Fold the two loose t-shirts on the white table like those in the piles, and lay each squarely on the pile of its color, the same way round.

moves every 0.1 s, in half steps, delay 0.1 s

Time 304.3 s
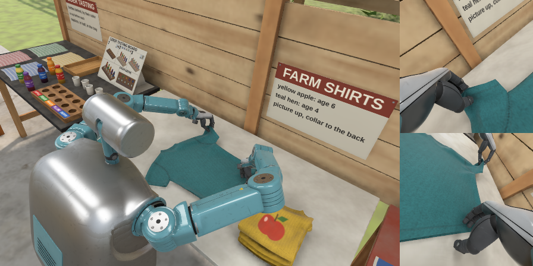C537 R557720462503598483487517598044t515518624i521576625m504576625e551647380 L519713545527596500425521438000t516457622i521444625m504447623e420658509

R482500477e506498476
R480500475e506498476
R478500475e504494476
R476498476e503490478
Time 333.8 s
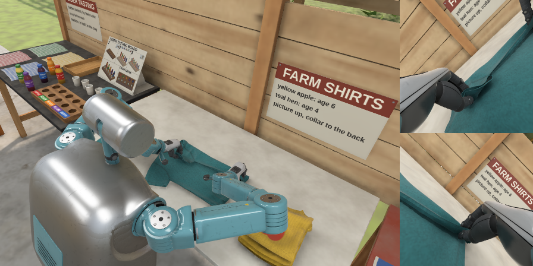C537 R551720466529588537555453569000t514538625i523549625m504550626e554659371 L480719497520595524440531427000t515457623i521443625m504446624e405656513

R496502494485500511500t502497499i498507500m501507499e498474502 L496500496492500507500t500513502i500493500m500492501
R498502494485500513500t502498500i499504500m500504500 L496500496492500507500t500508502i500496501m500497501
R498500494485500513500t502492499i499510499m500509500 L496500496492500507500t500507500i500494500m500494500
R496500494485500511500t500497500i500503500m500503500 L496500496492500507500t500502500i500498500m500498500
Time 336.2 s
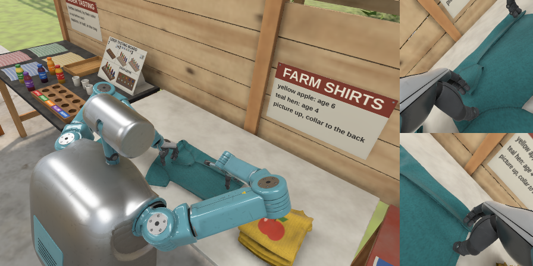C537 R542718455499600499562502578052t515514624i521580625m504580625e552642372 L471717486497600497434496425045t515483624i521423625m504423625e400649513

R495468508510500493500 L506470502504502496500
R496478506508500493500 L504478502
R498488504506500496500t500499500 L502488502
hold
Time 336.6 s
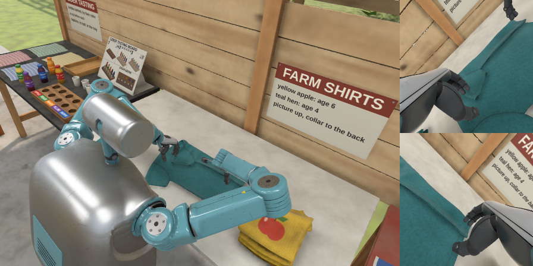C537 R541712457504600505562494578055t515512624i521582625m504582625e551639371 L472712487499600499433499425045t515483624i521423625m504423625e399645512

hold
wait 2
B498500500
B490500500
B476500500
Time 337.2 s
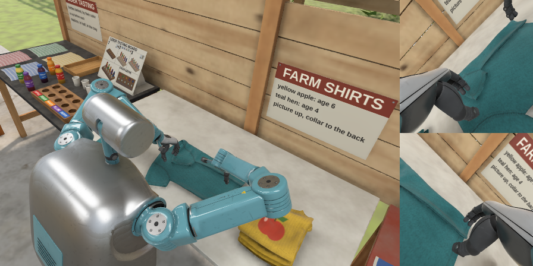C537 R541711457504600506562492578056t515512624i521582625m504582625e551639371 L472711487499600499433499425045t515483624i521423625m504423625e399645512

B461501500
L498496496 B451501500
B448501501
B452501501
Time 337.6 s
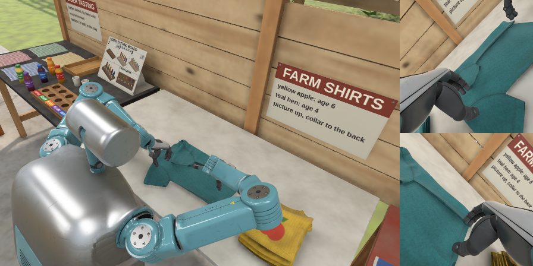C537 R531711446504600506562492578056t515512624i521582625m504582625e541639360 L462711476499600499433499425045t515483624i521423625m504423625e389645501

B463501500
B479500500
L502502504500500500500
hold
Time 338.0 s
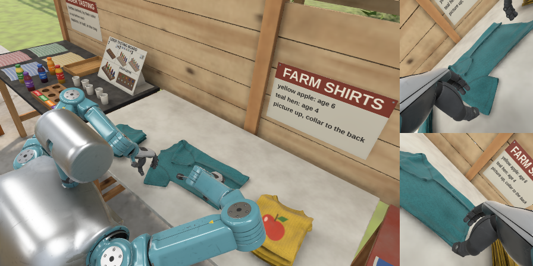C537 R519711434505600506562492578056t515512624i521582625m504582625e529639348 L450711464500600500433500425045t515483624i521423625m504423625e377645489

hold
hold
hold
hold
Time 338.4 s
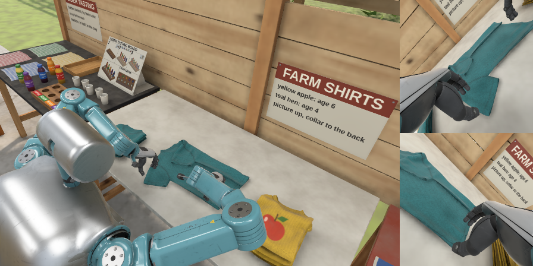C537 R519711434504600506562492578056t515512624i521582625m504582625e530639348 L451711464500600500434500425045t515483624i521423625m504423625e378645489

L502506500
L504512500
L506518500
L506520502
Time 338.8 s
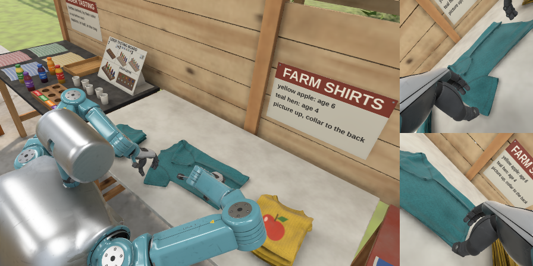C537 R519711434504600506562492578056t515512624i521582625m504582625e530639348 L451712464500600500434499425045t515483624i521423625m504423625e378646489

L506522500
L506524500
L508524499
L508522501500502498500
